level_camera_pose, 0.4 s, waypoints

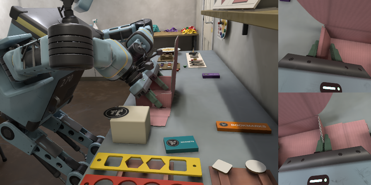R 52 329 726, 63 76 -14, -23 1 -97, 3. L 103 323 922, 66 75 -4, -23 16 -96, 38. Base. Camera 349, -2 36 93, 100 7 0
R513582431563576486477501403003 L526581480566575496477516404038 B500500500

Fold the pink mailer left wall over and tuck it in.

R513585431565575485478500403001 L526581482566575497477517404000
